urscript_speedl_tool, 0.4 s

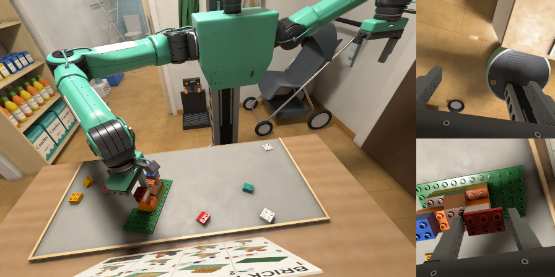R -233 467 319, 0 100 -1, -17 -1 -99, 58. L 515 247 654, 0 100 0, -99 0 -17, 110. Base. Camera 567, -4 65 76, 100 7 0

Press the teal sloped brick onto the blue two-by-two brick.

speedl(in_tool([0.011, -0.006, -0.050, 0.00, 0.00, -0.04]), a=5) # right
rq_move(121) # right
speedl(in_tool([-0.002, 0.000, -0.001, 0.00, 0.00, 0.00]), a=5) # left
rq_move(0) # left
set_base([0.000, 0.000, 0.000])
